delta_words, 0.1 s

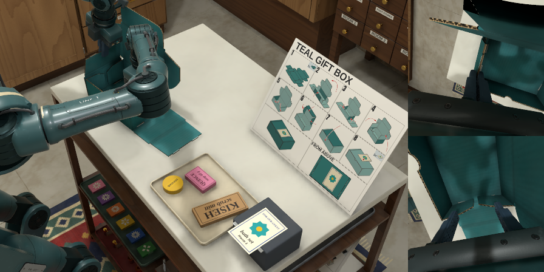R -172 1027 1202, 0 100 1, 71 -1 70, 71. L -308 967 1346, -16 97 17, 68 24 -70, 2. Base. Camera 1108, -1 70 71, 100 1 0

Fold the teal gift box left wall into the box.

R right 1 down 13 near 1 tipnear 1 open 1 L right 1 down 3 tipaway 0 open 21 B500500500
